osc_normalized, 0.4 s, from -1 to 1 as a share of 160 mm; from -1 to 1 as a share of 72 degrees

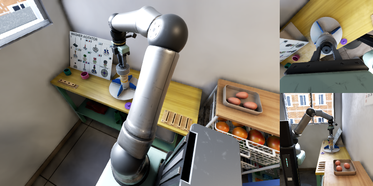R 307 -445 245, 0 0 -100, -88 48 0, 38. Camera -37 80 711, 25 -58 -77, -92 -40 0

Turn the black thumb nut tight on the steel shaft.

[0.000, 0.000, -0.004, 0.000, 0.001, 0.580, 0.31]
